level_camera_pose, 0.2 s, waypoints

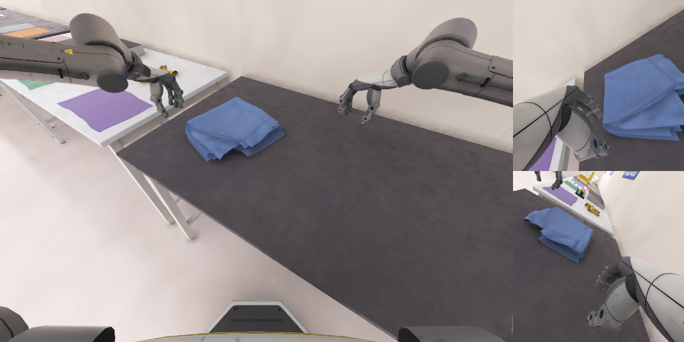R 292 328 505, 0 100 -1, -57 0 82, 43, tips 14 21 134, 25 80 135, 6 81 135, -12 82 132. L -267 329 549, 1 100 0, -34 0 -94, 43, tips 14 -21 134, 25 -81 135, 7 -81 135, -11 -81 131. Base. Head 0 49. Camera 481, 0 75 66, 100 0 0
R573582376500600499443500582043t500500500i500500500m500500500r500500500 L433582387501600500466500406043t500500500i500500500m500500500r500500500 B500500500 E500500

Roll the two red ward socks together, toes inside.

R573582376500600499443501582043 L433582387500600500466500406043 B445400448
